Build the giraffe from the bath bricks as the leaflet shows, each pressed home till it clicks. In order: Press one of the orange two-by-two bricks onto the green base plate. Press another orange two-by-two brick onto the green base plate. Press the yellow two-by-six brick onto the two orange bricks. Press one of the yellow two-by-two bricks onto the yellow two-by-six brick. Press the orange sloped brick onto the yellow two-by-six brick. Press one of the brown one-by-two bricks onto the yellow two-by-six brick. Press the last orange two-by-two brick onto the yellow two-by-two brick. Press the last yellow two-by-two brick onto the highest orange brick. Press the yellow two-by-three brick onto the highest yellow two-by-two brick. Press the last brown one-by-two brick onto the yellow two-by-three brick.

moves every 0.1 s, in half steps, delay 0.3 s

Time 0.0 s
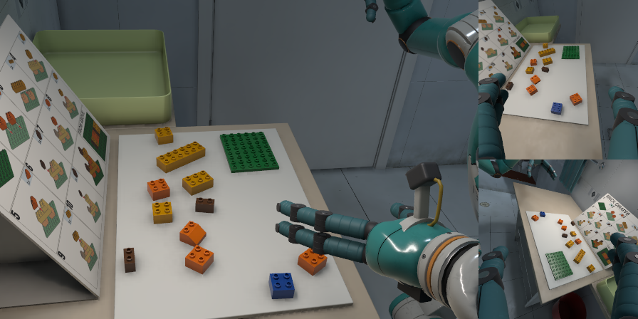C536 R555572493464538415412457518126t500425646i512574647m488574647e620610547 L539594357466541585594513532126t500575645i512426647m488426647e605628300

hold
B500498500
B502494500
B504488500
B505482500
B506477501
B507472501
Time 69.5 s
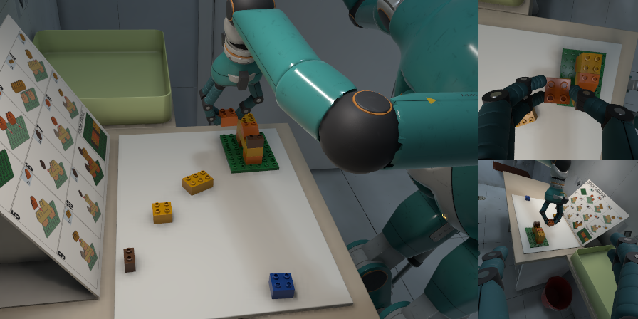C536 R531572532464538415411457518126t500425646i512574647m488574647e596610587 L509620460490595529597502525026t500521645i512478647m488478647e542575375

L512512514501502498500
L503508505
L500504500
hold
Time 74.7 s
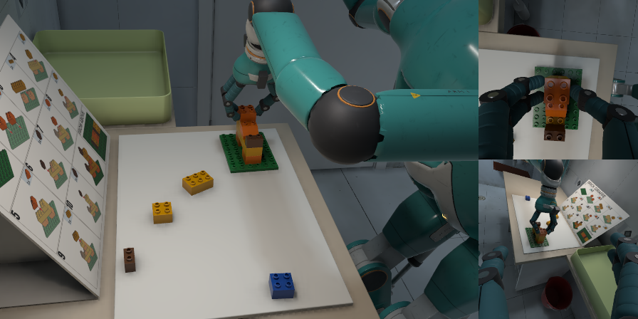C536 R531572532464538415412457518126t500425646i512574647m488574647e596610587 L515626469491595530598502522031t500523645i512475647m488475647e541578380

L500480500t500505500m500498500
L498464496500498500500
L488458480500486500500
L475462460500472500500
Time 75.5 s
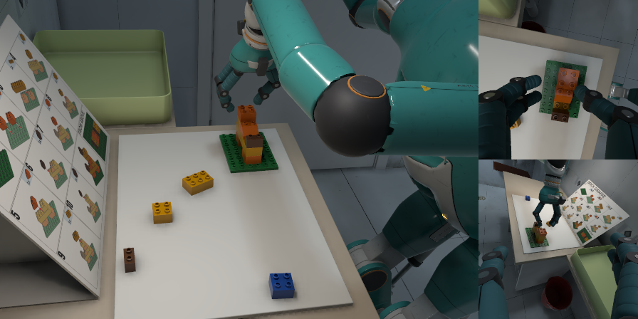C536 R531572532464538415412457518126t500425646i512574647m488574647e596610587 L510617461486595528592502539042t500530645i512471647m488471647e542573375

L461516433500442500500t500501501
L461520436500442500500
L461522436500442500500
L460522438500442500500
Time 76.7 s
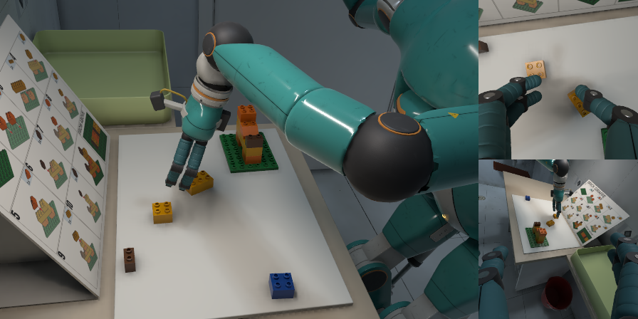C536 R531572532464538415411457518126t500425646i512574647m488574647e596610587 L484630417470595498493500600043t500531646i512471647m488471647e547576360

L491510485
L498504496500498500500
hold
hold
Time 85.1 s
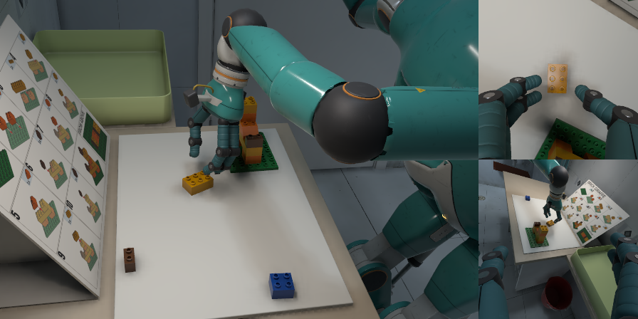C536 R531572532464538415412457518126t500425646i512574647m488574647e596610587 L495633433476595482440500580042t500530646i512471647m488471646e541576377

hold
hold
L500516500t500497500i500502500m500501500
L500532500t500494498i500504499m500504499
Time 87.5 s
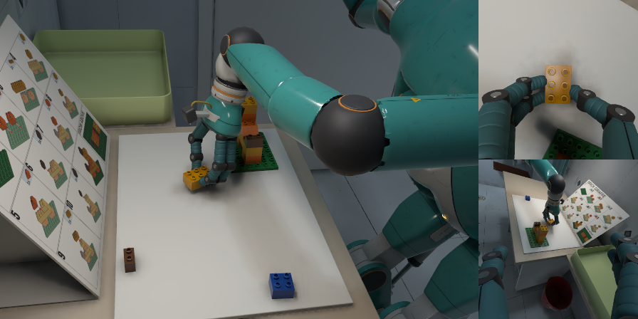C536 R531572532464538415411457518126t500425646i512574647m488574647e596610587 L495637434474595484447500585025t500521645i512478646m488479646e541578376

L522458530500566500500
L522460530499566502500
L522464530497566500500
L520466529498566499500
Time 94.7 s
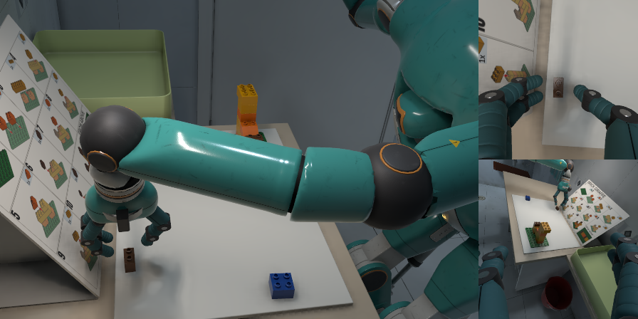C536 R531572532464538415411457518126t500425646i512574647m488574647e596610587 L471634382494595530598500522039t500529646i512472647m488473647e548582357

L502538497t500494500i500505500m500505500
L500528500t500496500i500505500m500505500
L499516502t500495498i500504499m500503499
L500506500t500498500i500503500m500503500
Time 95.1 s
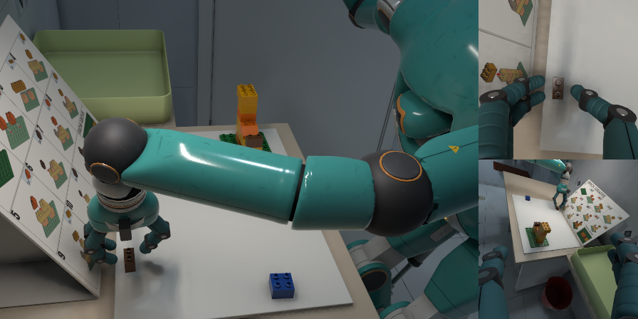C536 R531572532464538415411457518126t500425646i512574647m488574647e596610587 L471639382494595529597500523029t500523646i512477647m488477647e549585356

Lt500495499i500503499m500503499
L500500500t500501500i500501500m500501500
Lt500497500i500503500m500503500
Lt500496501i500504501m500503501
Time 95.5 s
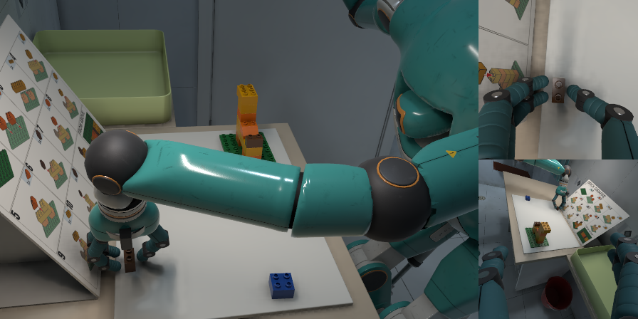C536 R531572532464538415411457518126t500425646i512574647m488574647e596610587 L471641382494595529597500523021t500519645i512480646m488481646e549586357

Lt500496501m500504501
Lt500496500i500505500m500504500
Lt500495500i500506500m500505500
Lt500498499i500502499m500501499
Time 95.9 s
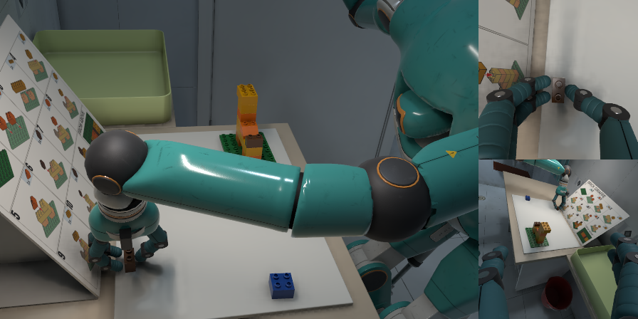C536 R531572532464538415411457518126t500425646i512574647m488574647e596610587 L471641382494595529597500523015t500516646i512484647m488483647e549586357

Lt500490496i500507497m500507497
Lt500482491i500513494m500513494
L502498501500498500500t500479489i500516493m500516493
L503482505499496502500t500479489i500516493
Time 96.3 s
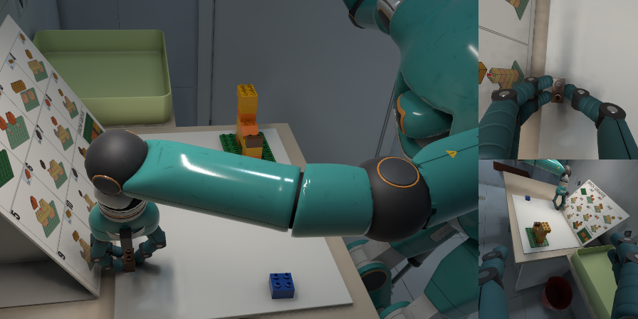C536 R531572532464538415411457518126t500425646i512574647m488574647e596610587 L471641382494595529597500523012t500514646i512486647m488485647e549586357

L508464512499492502500t500479489i500517492m500517493
L520452533500482500500t500478489i500518492m500518493
L532448556500472500500
L543450572502464501500
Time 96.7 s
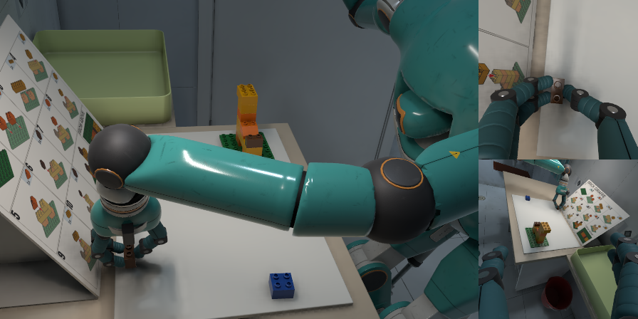C536 R531572532464538415411457518126t500425646i512574647m488574647e596610587 L472638383492595529597501526010t500513645i512486646m488486646e550585354

L548454581502458501500i500518492
L548460584500454500500e505470491
L549462587500452500500
L550466585500450500500
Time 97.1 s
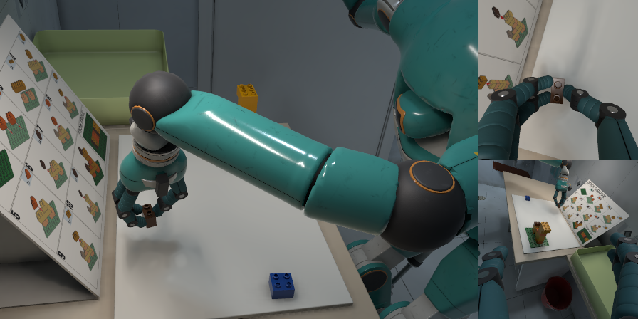C536 R531572532464538415411457518126t500425646i512574647m488574647e596610587 L480627398484595526587502549009t500513645i512486646m488486646e554581348

L548466584500448500500
L547468586500448500500
L547470586500448500500
L549474587500448500500
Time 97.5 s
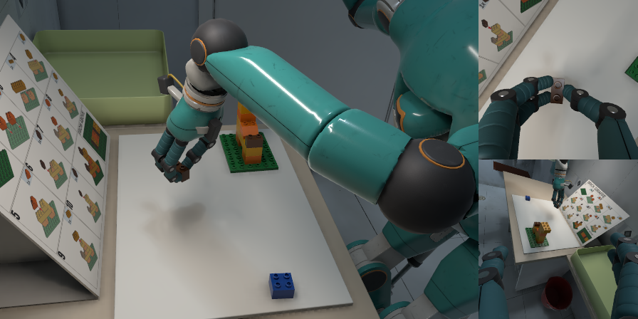C536 R531572532464538415412457518126t500425646i512574647m488574647e595610587 L490619416475595517563503578009t500513645i512486646m488486646e552574350

L549474587500448500500
L547474588498448499500
L547476588498450499500
L549478590500454500500
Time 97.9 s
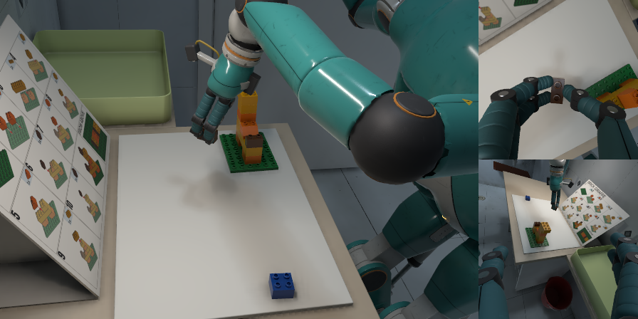C536 R531572532464538415411457518126t500425646i512574647m488574647e595610587 L500613435469595506529503596009t500513645i512486646m488486646e546567364

L550480591500456500500
L544484586500462500500
L539490577500470500500
L528500555500480500500
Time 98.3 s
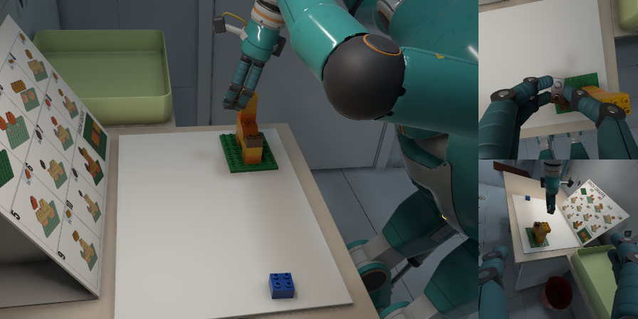C536 R531572532464538415411457518126t500425646i512574647m488574647e595610587 L510608455470595494495504600009t500513645i512486646m488486646e542560386

L515508535500490500500
L506508518500496500500
L501506506
L500504500
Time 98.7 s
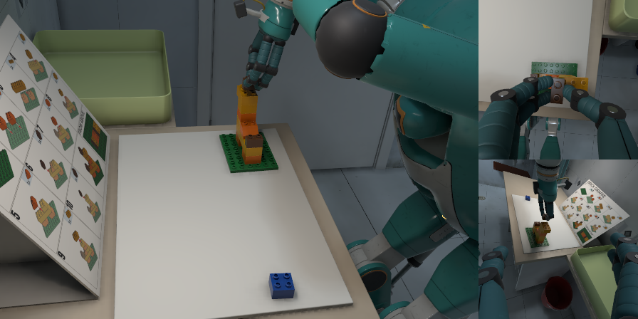C536 R531572532464538415411457518126t500425646i512574647m488574647e595610587 L516607467471595489479505598009t500513645i512486646m488486646e542558400

hold
hold
hold
hold
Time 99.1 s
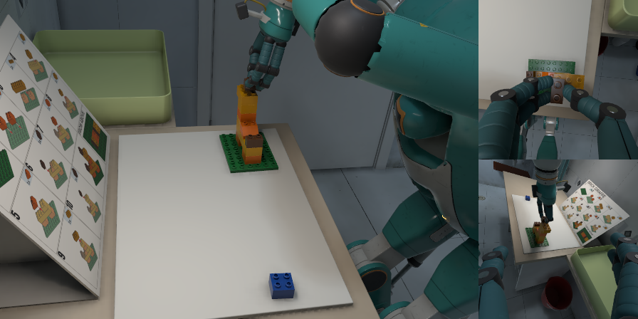C536 R531572532464538415411457518126t500425646i512574647m488574647e595610587 L516608468471595489478505597009t500513645i512486646m488486646e542559401

L496504499501498498500
L491508498501496498500
L493510499500496500500
L497508500
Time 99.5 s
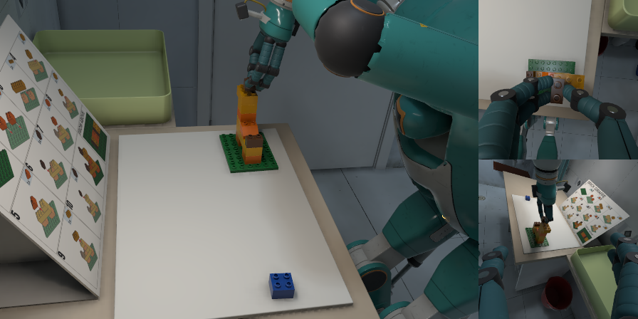C536 R531572532464538415412457518126t500425646i512574647m488574647e595610587 L516608468472595489478504597009t500513645i512486646m488486646e542559401

L500508500
L500510500
L500516500
L500520500
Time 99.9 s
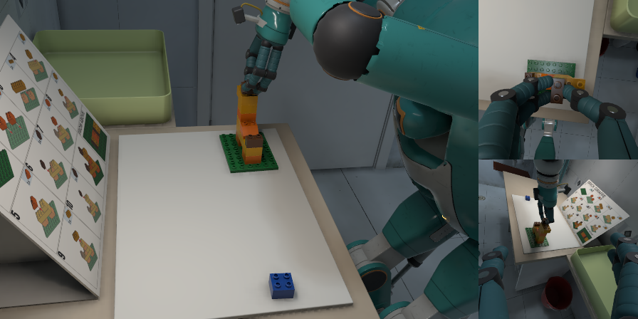C536 R531572532464538415412457518126t500425646i512574647m488574647e595610587 L515610468472595489476504597009t500513645i512486646m488486646e542560401

L503520500
L503520500
hold
hold
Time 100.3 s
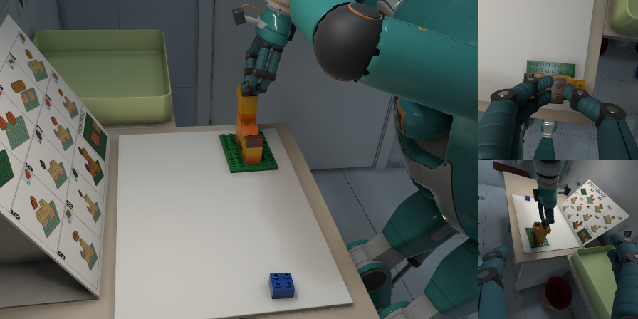C536 R531572532464538415412457518126t500425646i512574647m488574647e595610587 L515611468471595489476504597009t500513645i512487646m488487645e542560401

L503524500503500502500
L503528500507500508500
L504528498505502507500
hold
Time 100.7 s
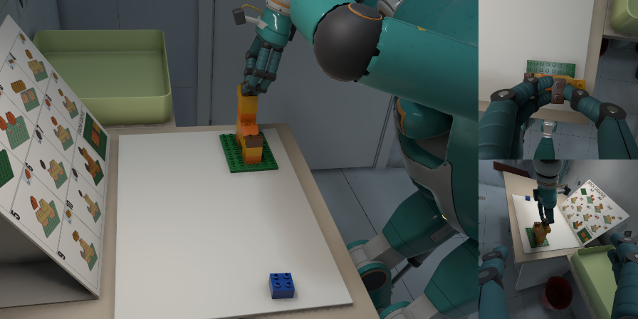C536 R531572532464538415412457518126t500425646i512574647m488574647e595610587 L515611468470595490475503597009t500513645i512487646m488486645e542560401

hold
L499508502496500492500
L497496500493500487500
L497490500
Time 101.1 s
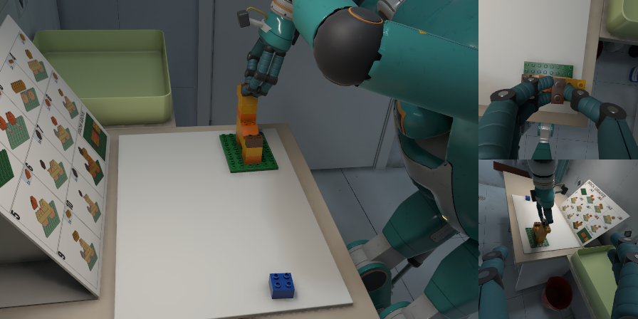C536 R531572532464538415412457518126t500425646i512574647m488574647e595610587 L515611468466594492476499597009t500512644i512486646m488485646e541561399

L500488500497500498500
hold
L500496500
hold
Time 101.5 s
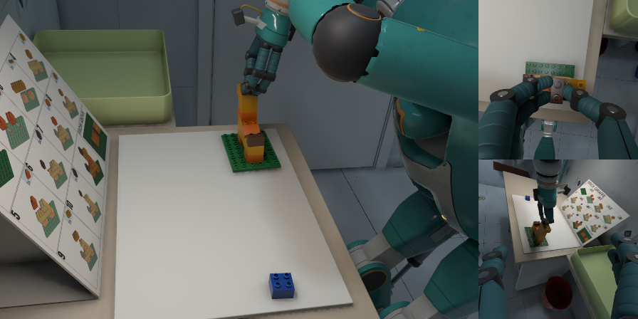C536 R531572532464538415411457518126t500425646i512574647m488574647e595610587 L515610468472595489476504597009t500512645i512486646m488485647e542560401

hold
L500498500
hold
hold
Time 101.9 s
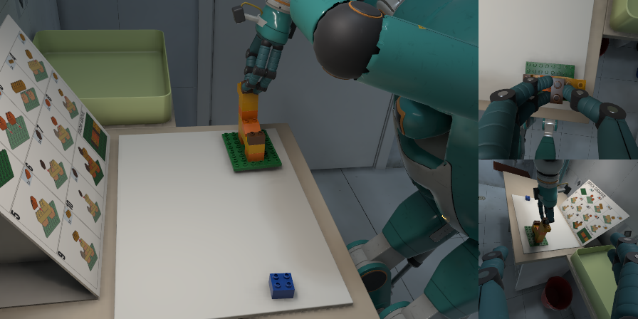C536 R531572532464538415411457518126t500425646i512574647m488574647e595610587 L515610468472595489476505597009t500512645i512486646m488485647e542560401

hold
L501496498503500502500
L504492498503500505500
hold
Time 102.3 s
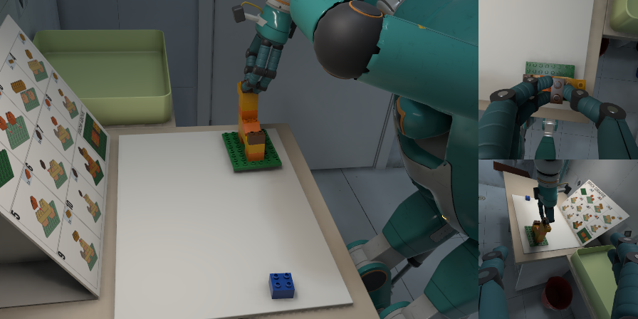C536 R531572532464538415411457518126t500425646i512574647m488574647e595610587 L515609468472595489476505597009t500512645i512486646m488485647e542560401

L501500498
L500504500
L500508500
L500514500
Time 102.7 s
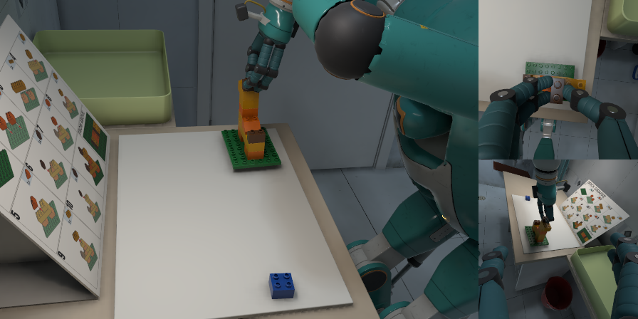C536 R531572532464538415412457518126t500425646i512574647m488574647e595610587 L515608468469595490476502597009t500512645i512486646m488485647e542559400

L503516500
L502510501
hold
Li500519492m500519491
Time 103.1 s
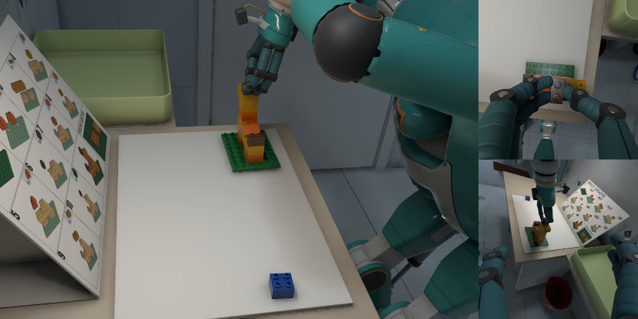C536 R531572532464538415411457518126t500425646i512574647m488574647e595610587 L515611468469595490476503597009t500512644i512486646m488485647e542560400

hold
hold
L500506500502500501500
L500508500500500503500
